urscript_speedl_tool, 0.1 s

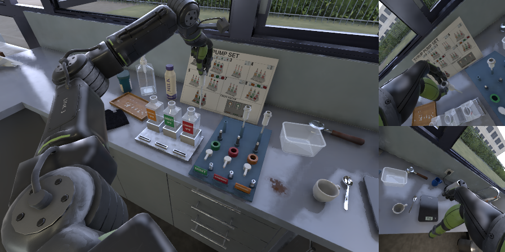R 491 204 208, 0 100 0, 74 0 67, 96, tips 15 -12 123, 21 106 124, 4 106 125, -13 107 122, -28 104 102. L 47 280 624, 0 100 2, -47 2 -88, 13, tips 15 -32 124, 24 -60 126, 6 -59 125, -10 -43 56, -22 -42 51. Base. Head 48 41. Camera 577, 0 66 75, 100 0 0

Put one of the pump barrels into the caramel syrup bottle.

speedl(in_tool([-0.004, 0.004, 0.002, 0.00, 0.00, 0.00]), a=5) # right
rq_move(0) # right
set_thumb([0.000, 0.000, 0.000]) # right
set_index([0.000, 0.000, 0.000]) # right
set_middle([0.000, 0.000, 0.000]) # right
set_ring([0.000, 0.000, 0.000]) # right
set_little([0.000, 0.000, 0.000]) # right
speedl(in_tool([-0.199, 0.082, -0.094, 0.03, 0.05, 0.00]), a=5) # left
rq_move(255) # left
set_thumb([0.000, 0.000, 0.000]) # left
set_index([0.000, 0.000, 0.000]) # left
set_middle([0.000, 0.000, 0.000]) # left
set_ring([0.000, 0.000, 0.000]) # left
set_little([0.000, 0.000, 0.000]) # left
set_base([0.000, 0.000, 0.00])
set_head([0.00, 0.00])
